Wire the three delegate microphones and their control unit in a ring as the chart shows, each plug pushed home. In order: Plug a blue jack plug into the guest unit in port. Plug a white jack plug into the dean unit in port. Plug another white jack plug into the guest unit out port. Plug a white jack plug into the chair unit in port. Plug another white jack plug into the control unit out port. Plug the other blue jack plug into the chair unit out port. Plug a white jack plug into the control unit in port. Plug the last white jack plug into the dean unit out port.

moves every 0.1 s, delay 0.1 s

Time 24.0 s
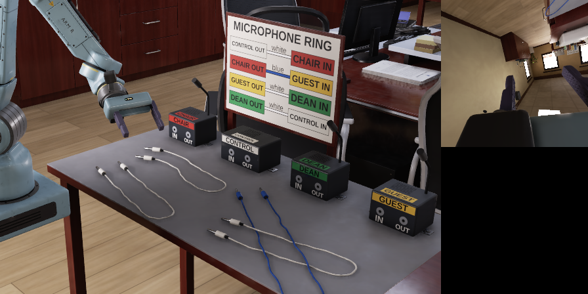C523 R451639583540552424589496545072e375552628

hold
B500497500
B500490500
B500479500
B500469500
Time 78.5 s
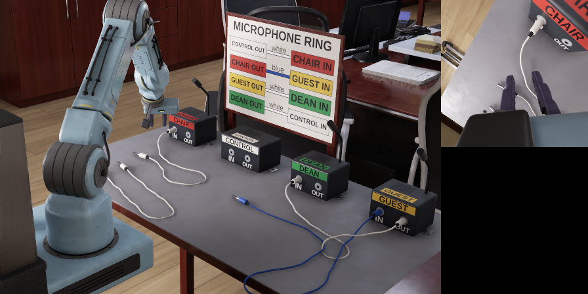C523 R449687724491590542597499524027e447587642

R495501479499473501500
R496502479499473501500
R496502479500474500500
R495502479500474500500
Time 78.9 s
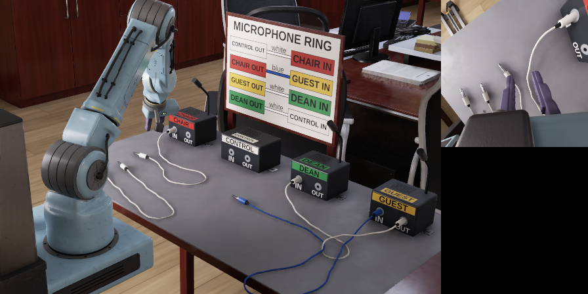C523 R447688716477591535583499556027e462588637

R495504479500474500500
R497513482499478500500
R497520486499483500500
R498520493500491501500
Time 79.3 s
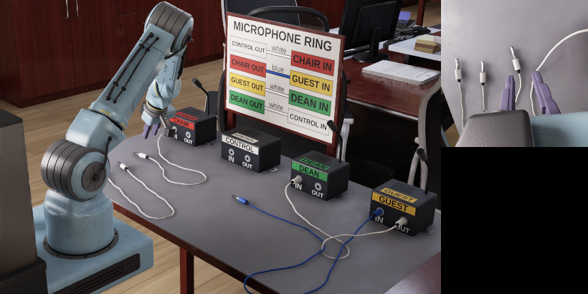C523 R445693708467591525560500580027e471592635

R500517497500497501500
R500510499
hold
R500500500
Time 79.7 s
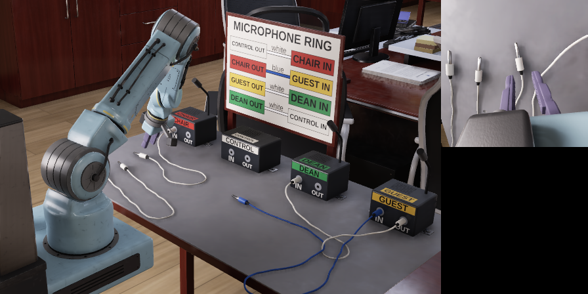C523 R445698707466591524558500582027e473595636

hold
hold
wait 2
R498507501
R496514503500500499500
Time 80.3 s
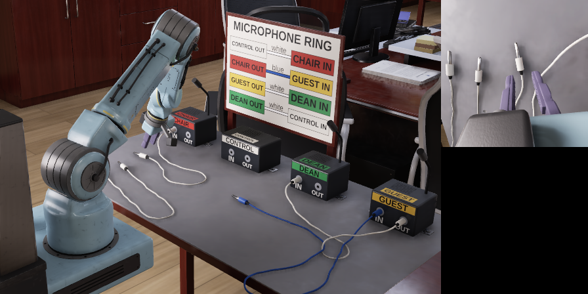C523 R445699707466591524558500582027e473596637

R495519505
R494519506
R496516505
R496512505500499500500
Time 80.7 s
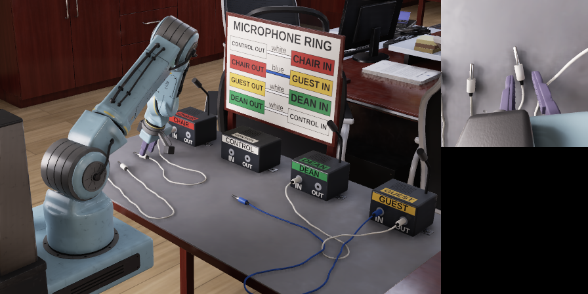C523 R442707710467591524558500582027e472602642

R498507503
hold
hold
R500500500500500500473
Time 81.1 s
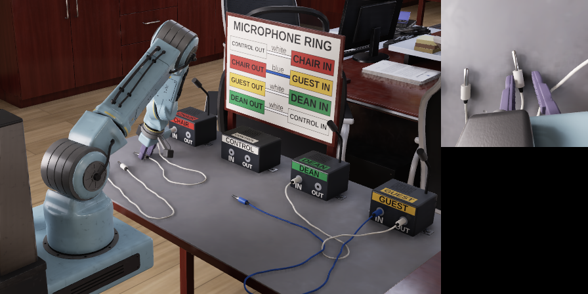C523 R442708710466591524557500582027e472603643

R500500500
hold
hold
hold
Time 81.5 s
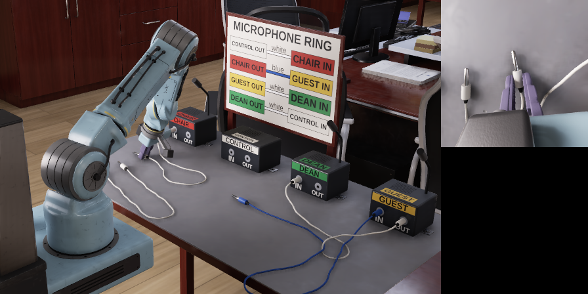C523 R442708710466591523557500582013e472603643

hold
hold
hold
R500493500
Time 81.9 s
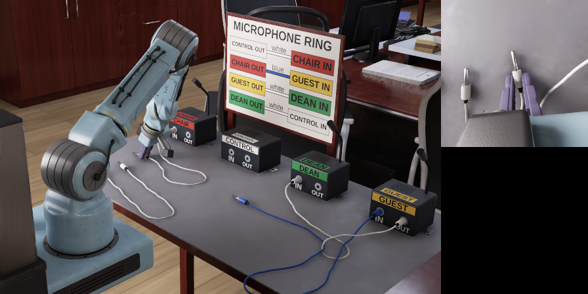C523 R442708710466591523557500582012e472603643

R500484500
R502472499500502500500
R505465497500504500500
R514465493500511500500
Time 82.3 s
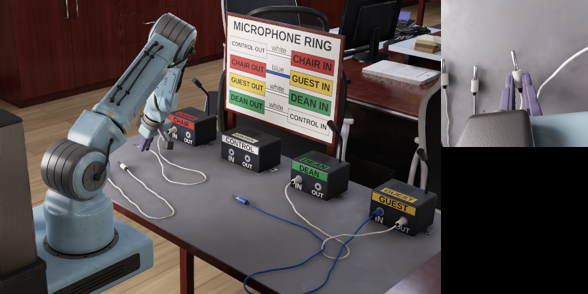C523 R443697710467591525560499580012e470595638

R523473489500519500500
R531486487500525500500
R533497485499527500500
R535502485499528500500
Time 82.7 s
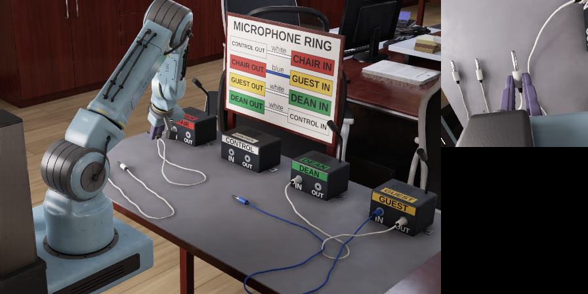C523 R457690703479591535586500551012e469586629

R536502484500528500500
R535501484500528500500
R535501484499528500500
R534502484499527499500
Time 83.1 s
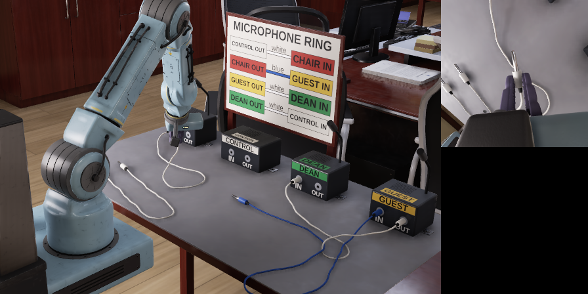C523 R471691697493591540599501515012e467581626

R536502483499528499500
R535502483500528500500
R535502483500528500500
R535502482499527500500
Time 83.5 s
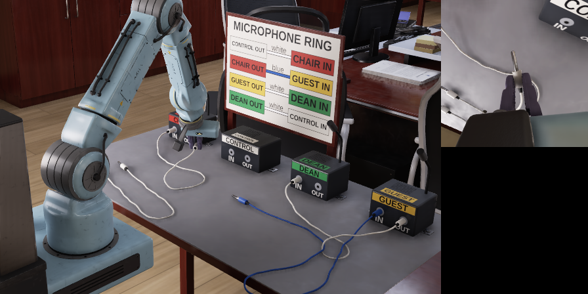C523 R487691690511591540596501473012e463579626

R535501482499527500500
R535503484499527499500
R534506487499526499500
R530514496500519500500
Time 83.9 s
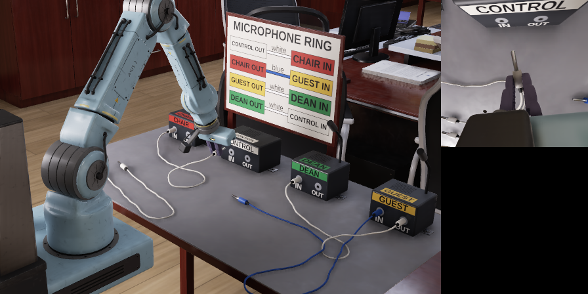C523 R502693683526591531577500437012e458580630

R526521504500511500500
R519521507499505500500
R510514507500502500500
R504506504
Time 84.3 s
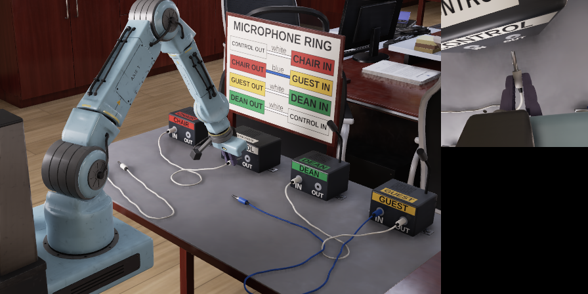C523 R510700685529592528570500429012e461588637

R501502502
hold
hold
hold
hold
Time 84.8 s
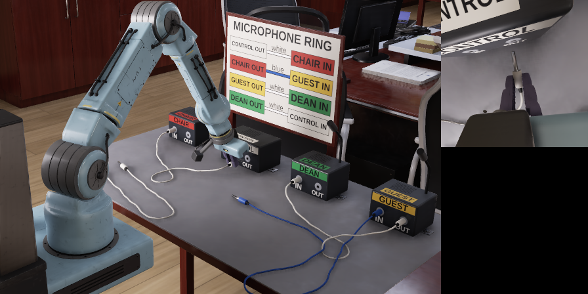C523 R510701685529592528570500429012e462588637

hold
hold
hold
R499500500
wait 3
R501500500
R503499501
R505499501
R505500501499499500500
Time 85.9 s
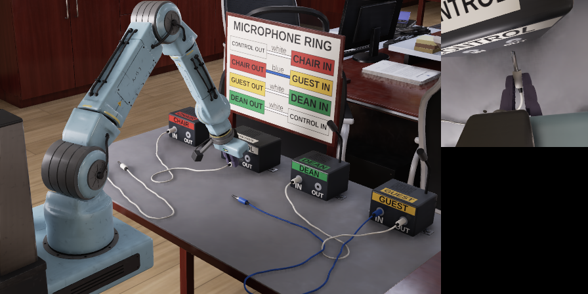C523 R511701686529591529570500429012e462589637

R504500502
R504500504
R504500504
R504500503
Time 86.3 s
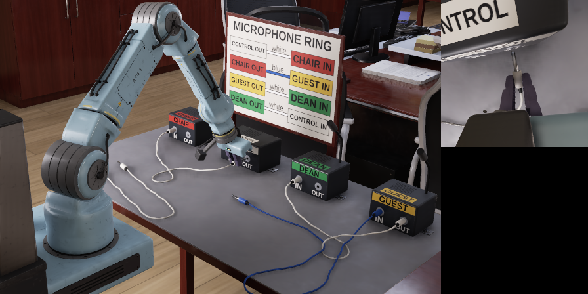C523 R513701687528592528571500429012e463590638

R503500503
R504500504
R504500505
R503500504
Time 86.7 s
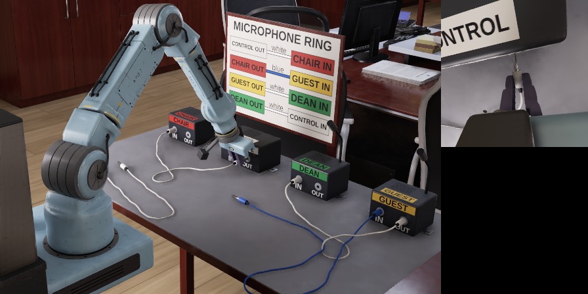C523 R515701689528592528570500429012e463591639

R503500504
R504500505e499503503
R505500505e499503503
R505500506
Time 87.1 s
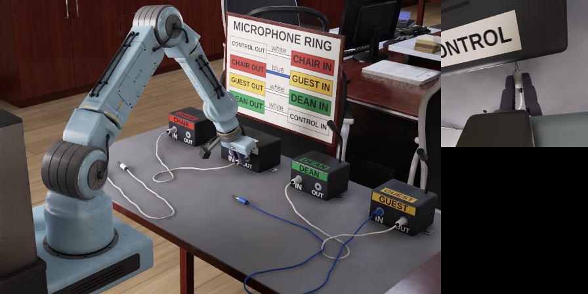C523 R516701690528592527570499429012e462592640

R505500505
R505500506
R507500507
R508500509
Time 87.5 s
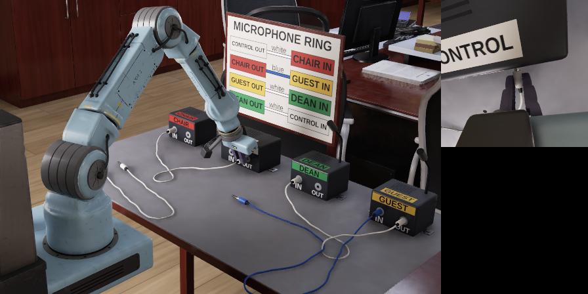C523 R517701690528592527570500429012e462593641

R509500510
R509499509
R506499507
hold
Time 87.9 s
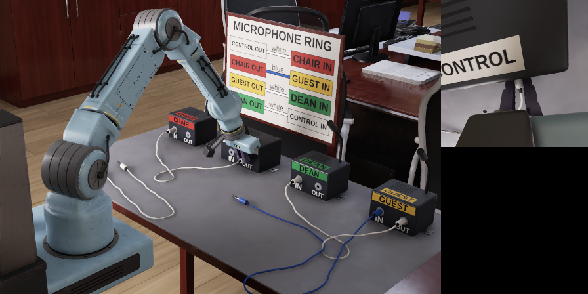C523 R519701692528592527570500429012e463594642

hold
R501499502
R499499500
R498499499
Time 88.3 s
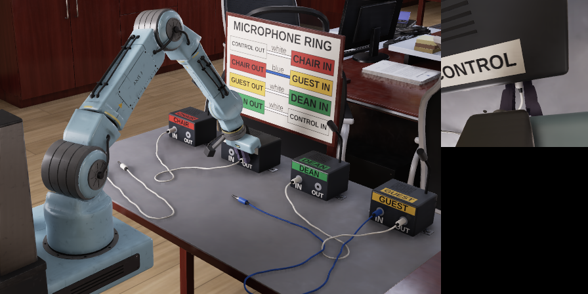C523 R519701692528592527571500429012e463594641

hold
hold
R500500500
hold
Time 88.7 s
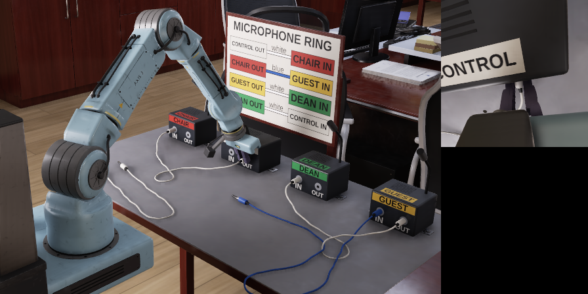C523 R519701692528592528571500429012e463594641

hold
hold
R499500500500500500515
hold
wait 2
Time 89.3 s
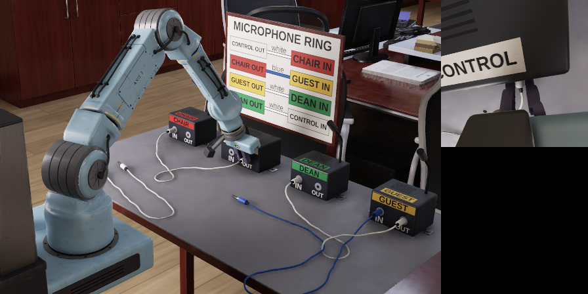C523 R519701692528592528571500429026e463594641

hold
hold
R498493498
R495486496
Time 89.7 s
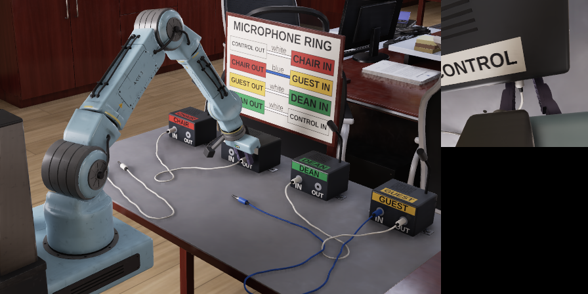C523 R518700692528592528571500429028e463593641

R491476492500499500500
R489471488500497500500
R492473480501490500500
R496481473501482500500
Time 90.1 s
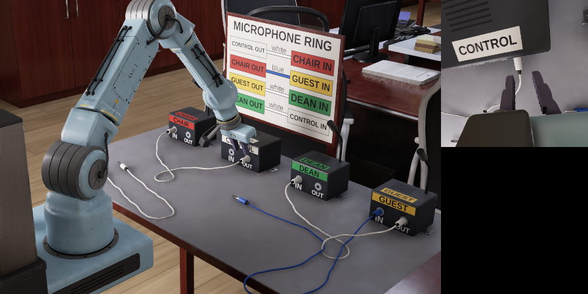C523 R514689686527591530576500435028e460583632

R501491470501477500500
R502498470501475500500e536491456
R503501470501475500500e533496459
R503502470501475500500e532499459
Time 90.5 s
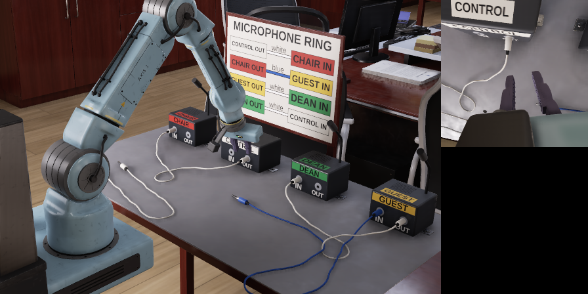C523 R515687673514591538594500465028e475577613

R504502468501474500500e532502457
R504502467502473500500e530504456
R503502467502474500500e527505458
R503503466501473501500
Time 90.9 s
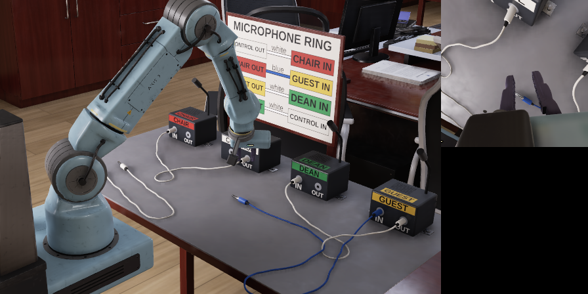C523 R516688659499590543600499504028e487579595

R504503467501473501500
R504502466501473500500
R503502465501473500500
R503503466501474501500
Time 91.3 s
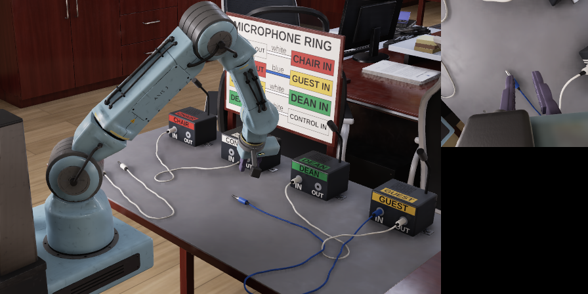C523 R518689644481590539590499544028e495582580

R504510470501477501500
R503519477501482501500
R501522486500489501500
R501518494500496500500
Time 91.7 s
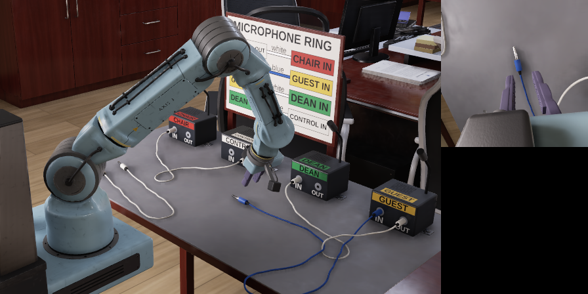C523 R519696633470589533574500567028e502589573

R500511499
hold
hold
hold
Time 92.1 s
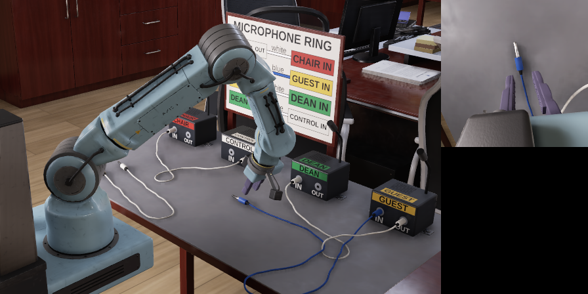C523 R519698633470589533574500567028e503590574

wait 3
R498506502500499500500
R495513504
R494518507
R494518508
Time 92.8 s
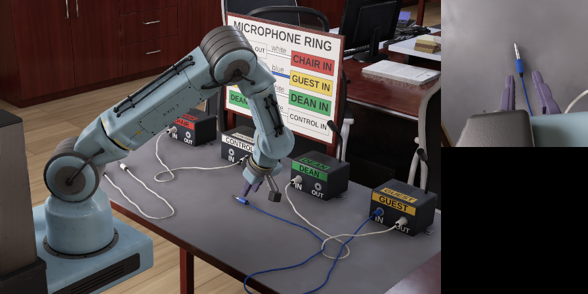C523 R517702634470589533573500568028e506593575

R496516507499499499500
R497512505
R498506503500500500500
hold
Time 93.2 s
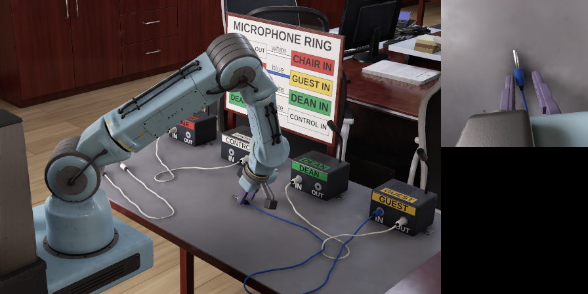C523 R516708637470590532573500569028e508597579

hold
R500500500500500500473
hold
hold
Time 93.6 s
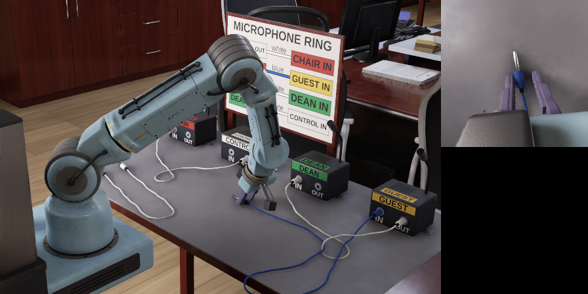C523 R516709637470590532573500568023e508597579

hold
hold
hold
hold
